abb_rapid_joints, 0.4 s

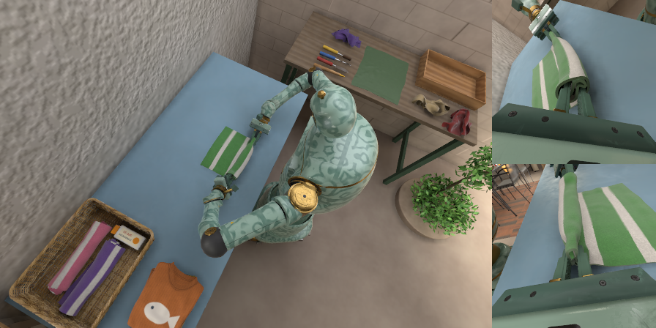R joints 57 60 -88 114 -66 32 -91, 363 -104 21, 0 86 -50, 100 2 2, 13. L joints 101 55 -141 112 3 30 157, 376 141 38, -1 -88 -48, -55 41 -73, 14. Torso joints 276. Base. Camera 232 576 1148, 9 -43 -90, -90 -43 12
T_ROB_R: MoveAbsJ [56.9,60.1,-88.0,113.6,-66.5,32.1,-90.6], vmax, fine, tool0;
T_ROB_R: g_MoveTo 12.8;
T_ROB_L: MoveAbsJ [100.8,55.2,-141.2,111.6,3.0,29.7,157.2], vmax, fine, tool0;
T_ROB_L: g_MoveTo 14.0;
Set_torso [276.5];
Set_base [0.0,0.0,0.0];

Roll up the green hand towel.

T_ROB_R: MoveAbsJ [56.8,60.2,-88.0,113.6,-66.5,32.2,-90.8], vmax, fine, tool0;
T_ROB_R: g_MoveTo 7.0;
T_ROB_L: MoveAbsJ [105.1,58.7,-144.1,112.0,-2.0,33.6,154.4], vmax, fine, tool0;
T_ROB_L: g_MoveTo 13.9;
